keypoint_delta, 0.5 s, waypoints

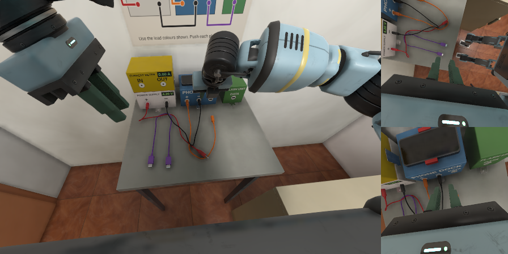R 58 321 404, -5 88 48, 100 0 9, 21. L -130 173 177, 30 95 3, 11 0 -99, 21. Base. Head -5 52. Camera 424, 0 79 62, 100 0 0

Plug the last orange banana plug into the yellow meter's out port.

R530540462505501501505501498 L500500501501500500501500500 B500500500
